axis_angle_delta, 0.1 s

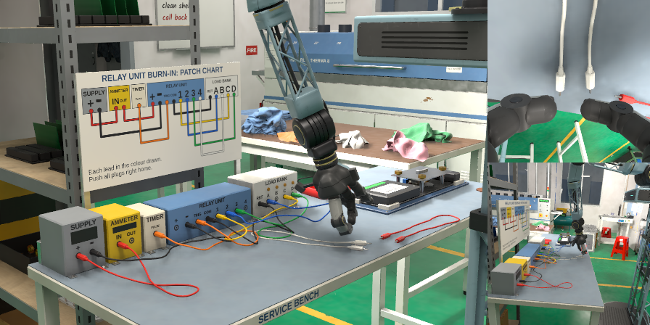R 461 -80 62, -17 -32 -93, 52 -83 19, 22, tips 0 -24 158, 30 124 157, 0 22 160, -30 122 159. Base. Camera -629 1091 571, 78 -59 -21, -61 -79 -1

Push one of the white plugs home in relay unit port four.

position: 0.0 0.0 -0.4; rotation: 0.43 0.38 0.82 0.1; gripper: 2.2; thumb: 0.0 0.0 0.0; index: 0.0 -0.1 0.0; middle: 0.0 0.0 0.0; ring: 0.0 0.3 -0.3
base: 0.0 0.0 0.0
